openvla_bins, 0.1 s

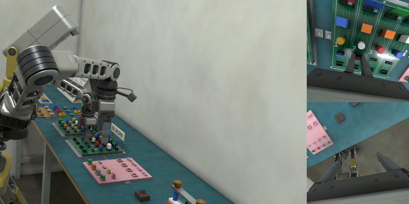R -167 103 1231, -12 96 24, 26 26 -93, 110. L -332 183 1852, -12 96 24, 48 26 -84, 18. Base. Camera 695, 12 -96 -24

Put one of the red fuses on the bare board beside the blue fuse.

128 128 128 128 128 128 255 128 130 129 128 128 128 0 128 128 128
